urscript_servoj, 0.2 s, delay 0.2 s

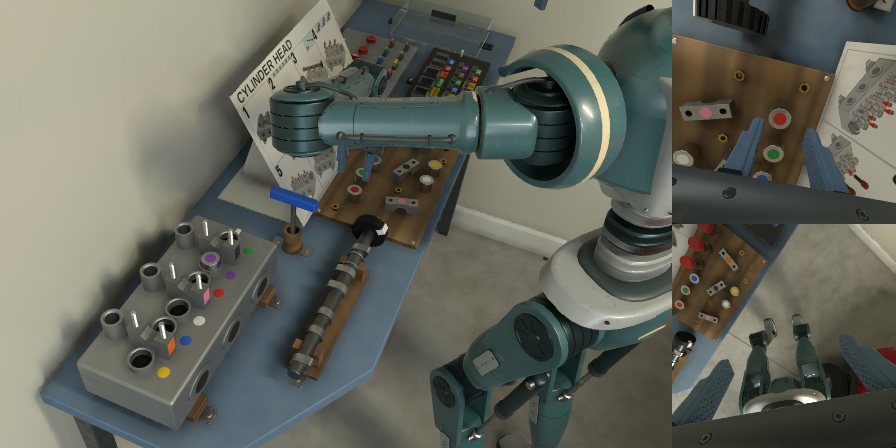R joints 120 32 -88 112 -59 97 -98, 342 -86 415, 0 0 -100, 0 -100 0, 110. L joints 77 59 -102 109 75 -71 3, 405 272 85, 0 0 -100, 76 64 0, 41. Torso joints 477. Base. Camera -415 815 942, 59 -37 -72, -47 -88 7
servoj([2.1012, 0.5646, -1.5351, 1.9607, -1.0321, 1.6844, -1.7050]) # right
rq_move(0) # right
servoj([1.3464, 1.0332, -1.7799, 1.9043, 1.3175, -1.2319, 0.0570]) # left
rq_move(159) # left
set_torso([0.477])
set_base([0.000, 0.000, 0.0000])

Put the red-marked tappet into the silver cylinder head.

servoj([2.1004, 0.5654, -1.5352, 1.9612, -1.0324, 1.6837, -1.7054]) # right
servoj([1.3213, 0.9740, -1.8206, 1.8489, 1.2922, -1.1783, 0.0795]) # left
set_base([0.000, 0.000, 0.0001])
